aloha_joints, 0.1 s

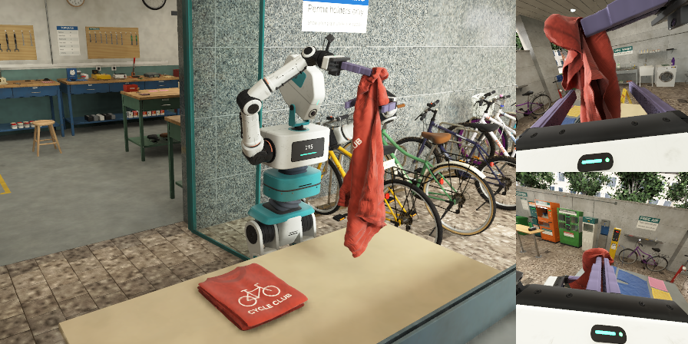R joints 154 27 -97 73 -88 61 41, 552 -98 1606, 95 26 -17, 27 -96 0, 5. L joints 125 25 -92 77 -29 22 -30, 556 -110 1482, 38 -93 0, -93 -38 0, 128. Torso joints 387. Base. Camera 1660 -1396 1741, -77 56 -30, 58 81 2
[2.178, 0.434, -1.602, 1.338, -0.511, 0.390, -0.522, 1.00, 2.688, 0.473, -1.698, 1.272, -1.538, 1.068, 0.713, 0.04, 0.387, 0.000, 0.000, 0.000]

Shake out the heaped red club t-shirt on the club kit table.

[2.173, 0.408, -1.603, 1.316, -0.515, 0.380, -0.522, 1.00, 2.688, 0.475, -1.697, 1.274, -1.538, 1.066, 0.711, 0.00, 0.387, 0.000, 0.000, 0.000]
